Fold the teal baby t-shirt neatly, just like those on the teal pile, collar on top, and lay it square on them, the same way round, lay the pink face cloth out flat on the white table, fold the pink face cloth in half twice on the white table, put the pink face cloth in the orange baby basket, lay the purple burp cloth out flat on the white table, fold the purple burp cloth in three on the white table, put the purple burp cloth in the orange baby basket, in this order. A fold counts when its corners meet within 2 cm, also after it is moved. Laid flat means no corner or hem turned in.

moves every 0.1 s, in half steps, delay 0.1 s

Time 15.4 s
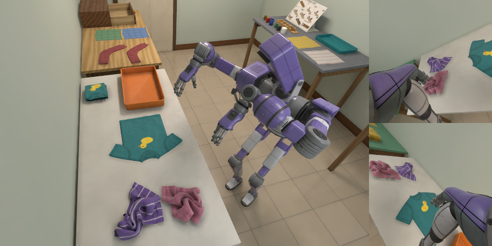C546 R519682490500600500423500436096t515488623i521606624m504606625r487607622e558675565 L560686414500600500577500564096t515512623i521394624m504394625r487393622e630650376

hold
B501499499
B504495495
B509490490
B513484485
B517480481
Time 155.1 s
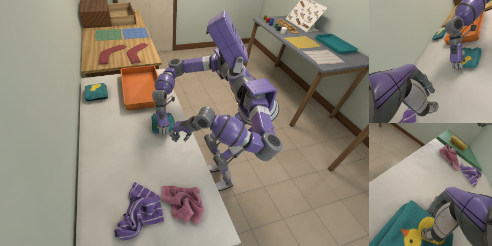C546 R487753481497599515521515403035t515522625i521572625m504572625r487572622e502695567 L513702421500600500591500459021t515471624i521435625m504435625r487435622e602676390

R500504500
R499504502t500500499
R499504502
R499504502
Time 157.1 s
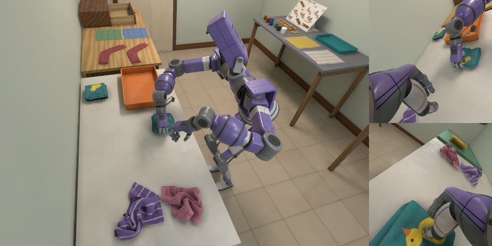C546 R487754481496599515520516403020t515524625i521560626m504559626r487559622e503695567 L513702421500600500591500459021t515471624i521435625m504435625r487435622e602676390

Ri500494500m500494500r501494500
Ri500494500m500494500r500494500
Ri500494499m500494499r500494500
Ri500493499m500494499r500495500
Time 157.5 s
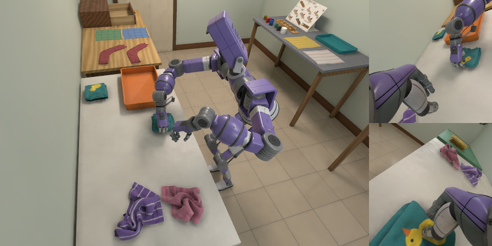C546 R487754481496599515520515403014t515524625i521555626m504552626r487551622e503695567 L513702421500600500591500459021t515471624i521435625m504435625r487435622e602676390

Ri500494499
Ri500495499m500497500
Rt501518496i499493497m500497498
R501508503t502530491i498487494m501493496
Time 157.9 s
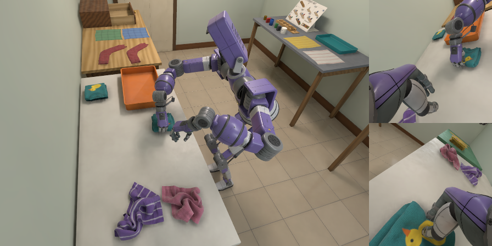C546 R487754481496599515520515403009t515524625i521549625m504547625r488548622e503695567 L513702421500600500591500459021t515471624i521435625m504435625r487435622e602676390

Rt504539485i498483491m501491494
R500506500
Rm500490494
Rt504535485i499483491m500489494
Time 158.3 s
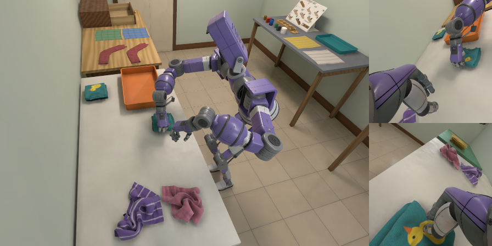C546 R487754481496599515520516403002t515530624i520547624m505548625r488548622e503695567 L513702421500600500591500459021t515471624i521435625m504435625r487435622e602676390

hold
hold
Rt504536485i498482491
Rm501488494
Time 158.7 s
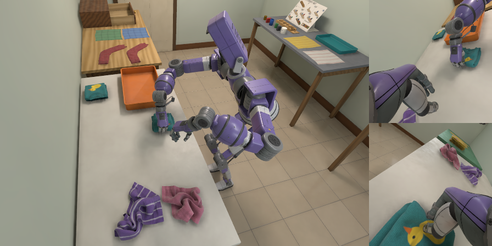C546 R487754481496599515520516403002t515530624i521546624m504548626r488548622e503695567 L513702421500600500591500459021t515471624i521435625m504435625r487435622e602676390

hold
Rt504537484i498481490
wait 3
R500506500
R500498500
R500492500503500499500
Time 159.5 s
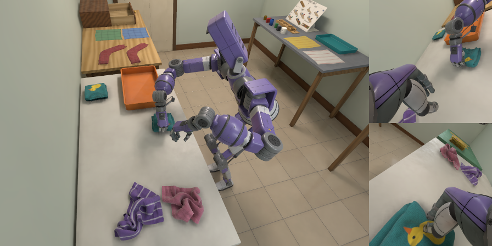C546 R487754481496599515520515403001t515531624i520546624m503548626r488548622e503695567 L513702421500600500591500459021t515471624i521435625m504435625r487435622e602676390

R500486500
R502480501
R502476501503500499500
R499472502504500501500
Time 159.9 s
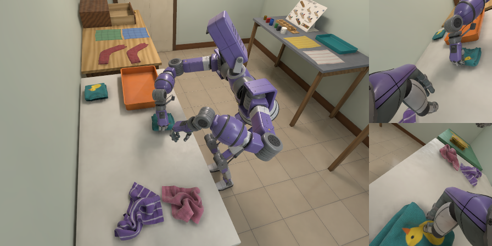C546 R488750482497599516521517404001t515531624i520546624m503548626r488548622e502694567 L513702421500600500591500459021t515471624i521435625m504435625r487435622e602676390

R499468502504500501500
R501468503504500501500
R499470504504500501500
R499470504504500501500
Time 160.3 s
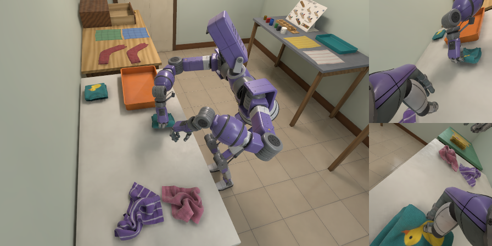C546 R487744482496598520520520404001t515531624i520546624m503548626r488547622e501690566 L513702421500600500591500459021t515471624i521435625m504435625r487435622e602676390

R498470506506500502500
R497470508
R497470508504500501500
R498472511504500501500
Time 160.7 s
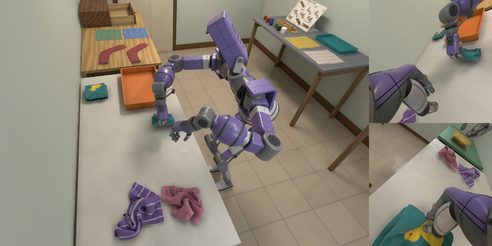C546 R487738484495597523520523405001t515531624i520546624m503548626r488547622e501687566 L513702421500600500591500459021t515471624i521435625m504435625r487435622e602676390

R498472511506500502500e497474501
R497474512506500502500
R496480509
R497488508503500499500
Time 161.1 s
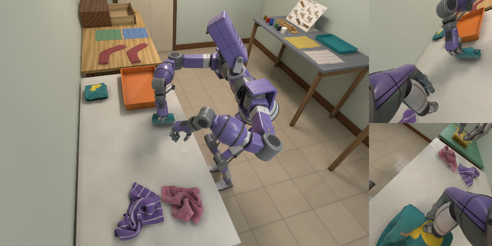C546 R486732486495596526520527406001t515531625i520546624m503548626r488547622e500682566 L513702421500600500591500459021t515471624i521435625m504435625r487435622e602676390

R498492503
hold
R500498500
hold
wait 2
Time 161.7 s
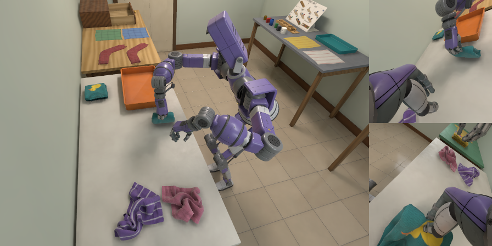C546 R486731487495596527520528406001t515531625i520546624m503548626r488547622e500681567 L513702421500600500591500459021t515471624i521435625m504435625r487435622e602676390

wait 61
R499494502502500501500
R499488504
R498480506502500501500
R497472508503500502500
R497466512506502502500
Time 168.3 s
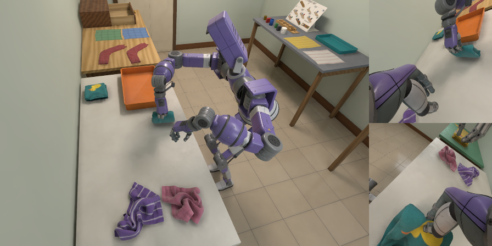C546 R486729488494596528520529406001t515531625i520546624m503548626r488547622e500680567 L513702421500600500591500459021t515471624i521435625m504435625r487435622e602676390

R497462512506502502500
R496462514504502501500
R495462516504504501500
R495462516506504502500
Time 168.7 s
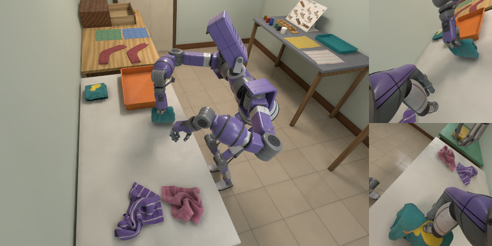C546 R485721490493595531519532407001t515531625i520546624m503548626r488547622e500676567 L513702421500600500591500459021t515471624i521435625m504435625r487435622e602676390

R495462516506504502500
R495462516506506502500e502470501
R492464516506506502500
R492462516507510500500
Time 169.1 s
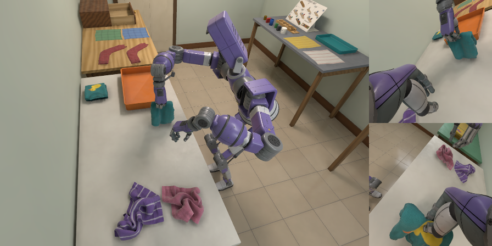C546 R484713494494593535515536408001t515531625i520546624m503548626r488547622e501671568 L513702421500600500591500459021t515471624i521435625m504435625r487435622e602676390

R492460516507514500500
R489458517506520502500
R485456519506524502500
R482458520507530500500
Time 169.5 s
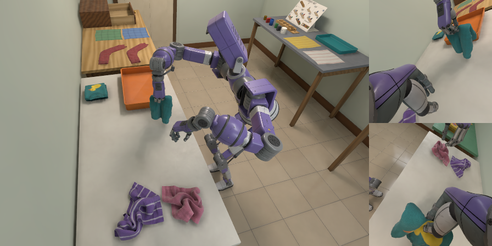C546 R482705498497592540506540409001t514531625i520546624m503548626r488547622e501666569 L513702421500600500591500459021t515471624i521435625m504435625r487435622e602676390

R482460517506534499500
R482466517506536499500
R482472517506536499500e507476504
R482480517504534501500e506480506
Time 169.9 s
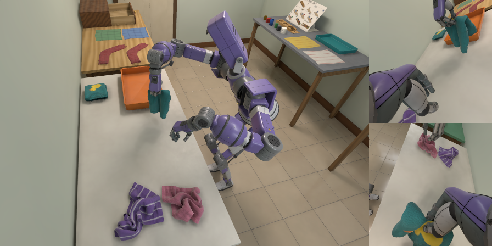C546 R479696502507590543485544411001t514531624i520546624m503548626r488547622e502661569 L513702421500600500591500459021t515471624i521435625m504435625r487435622e602676390

R483486515503532499500e505488508
R485492516503532499500e503492507
R485494516503532499500e503492507
R484494513502532501500e503496509
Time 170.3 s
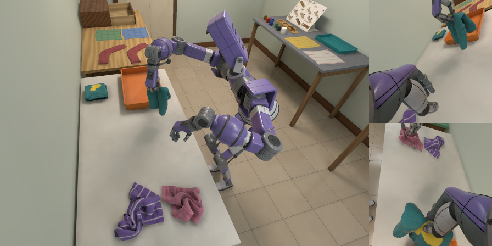C546 R476693505518589542464546419001t514531624i520546624m503548626r488547622e503658570 L513702421500600500591500459021t515471624i521435625m504435625r487435622e602676390

R485494512500530500500e503492507
R485496512500530500500
R487496513500532500500
R486496515500534500500
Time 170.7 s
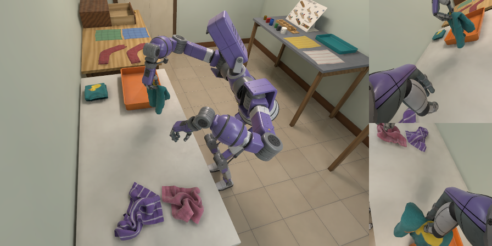C546 R473692508527589537447546429001t513531624i520546624m503548626r488547622e504656571 L513702421500600500591500459021t515471624i521435625m504435625r487435622e602676390

R484494513501532498500
R485496512501532498500
R486496510502532501500
R487498513502534501500
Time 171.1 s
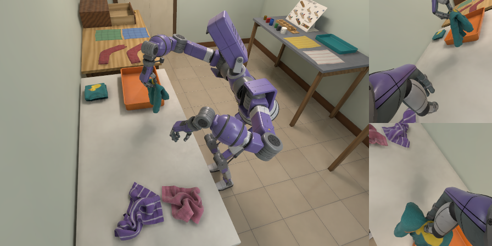C546 R470691510536588530432547444001t513531624i520546624m503548626r488547622e504656572 L513702421500600500591500459021t515471624i521435625m504435625r487435622e602676390

R487496513500534500500
R485498512501534498500
R485498512501532498500
R485498512500532500500
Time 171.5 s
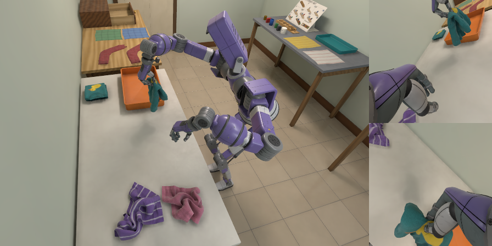C546 R468691512543588521420547462001t512531624i520546624m503549626r488547622e504655574 L513702421500600500591500459021t515471624i521435625m504435625r487435622e602676390

R487496513500532500500e506490509
R487498513500534500500
R487498513500534500500
R487498513500534500500
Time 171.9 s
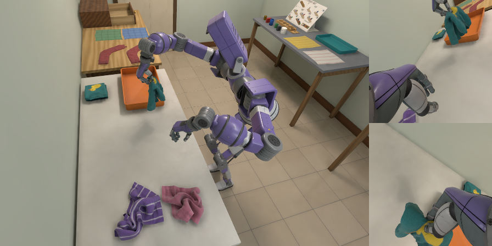C546 R465690514547588510414548482001t512531624i520546624m503549626r488547622e505654574 L513702421500600500591500459021t515471624i521435625m504435625r487435622e602676390

R487498513500534500500
R487500513500532500500
R489500514501532498500
R489500514501534498500
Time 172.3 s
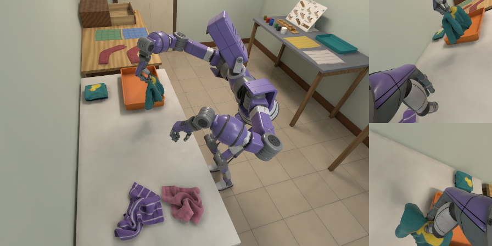C546 R462690517548588498412548503001t512531624i520546624m503549626r488547622e505654575 L513702421500600500591500459021t515471624i521435625m504435625r487435622e602676390

R489500514500532500500
R486500515500532500500
R489500514500532500500
R489500514500534500500e502494504
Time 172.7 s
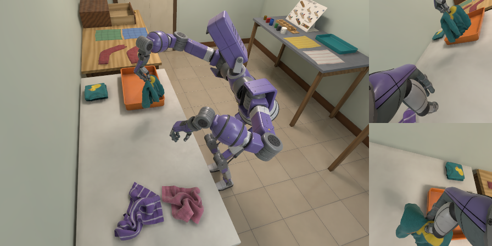C546 R460690519547588487416548523001t511532624i520546624m503549626r488548622e505654576 L513702421500600500591500459021t515471624i521435625m504435625r487435622e602676390

R489500514500534500500e504492505
R489498514500532500500
R489500514498532499500
R489500514498532499500
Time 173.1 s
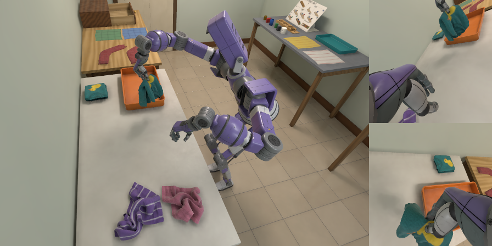C546 R457690522542588476424548543001t511532624i520545624m503549627r488548622e506653577 L513702421500600500591500459021t515471624i521435625m504435625r487435622e602676390

R489500514501532498500
R489500514501532498500
R489500514500532500500
R489500514500534500500
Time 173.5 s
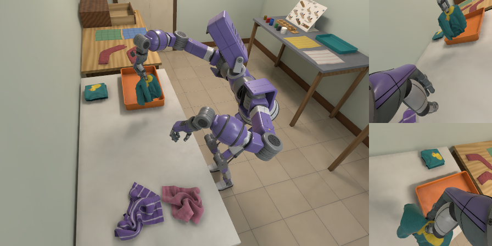C546 R454690524536587467436549559001t510532624i520545624m503549627r488548622e506653577 L513702421500600500591500459021t515471624i521435625m504435625r487435622e602676390

R489500514500534500500
R489500514500534500500
R490500515500532500500i498483491
R490500515500532500500e503494502
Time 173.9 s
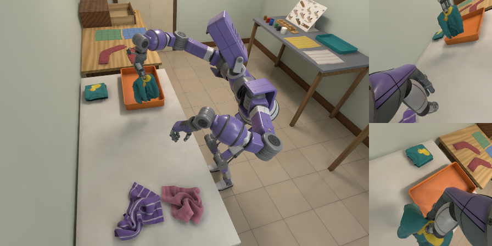C546 R452690527527587459452549573000t510532624i520545624m503549627r488548622e505653577 L513702421500600500591500459021t515471624i521435625m504435625r487435622e602676390

R489500514500532500500
R490500512500534500500
R490500512500532500500
R490500512500532500500
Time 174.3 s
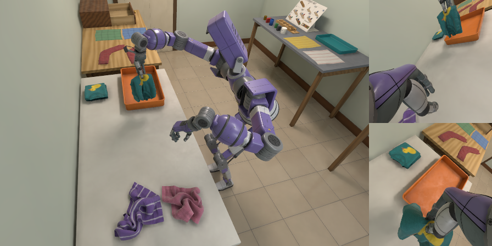C546 R449690529516587453471549582000t509532624i521545624m503550627r488548622e506653577 L513702421500600500591500459021t515471624i521435625m504435625r487435622e602676390

R490500512500532500500
R491500511500530500500
R492500509500526500500r500499499
R495500508500520500500
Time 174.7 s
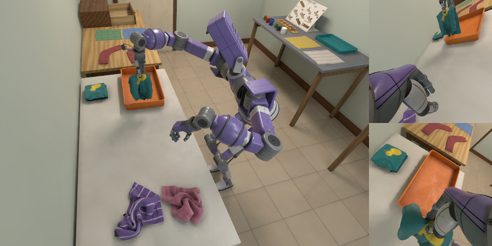C546 R446690532505587451490550586000t509532624i521544624m503550627r488548622e505653577 L513702421500600500591500459021t515471624i521435625m504435625r487435622e602676390

R497500505500512500500
R498500503500506500500
hold
hold
